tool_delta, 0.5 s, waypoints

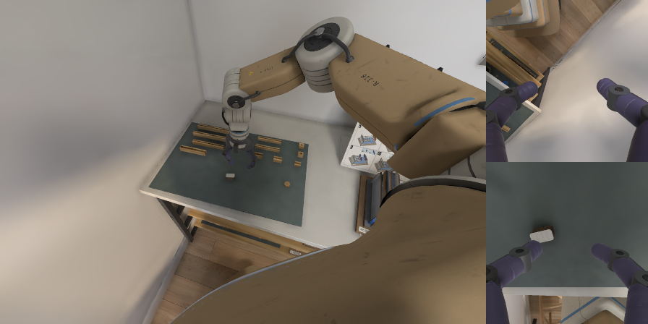R -9 556 433, 1 100 -1, 96 -1 -29, 50, tips 0 -34 146, 0 33 147. L -339 150 -91, -1 100 0, -87 -1 -49, 60, tips 0 39 146, 0 -38 146. Base. Head -31 52. Camera 653, 0 78 62, 100 0 0

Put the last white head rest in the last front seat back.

R484462545501500469501t500501500i500500500 L500501500500500500501t500500500i500500500 B500500500
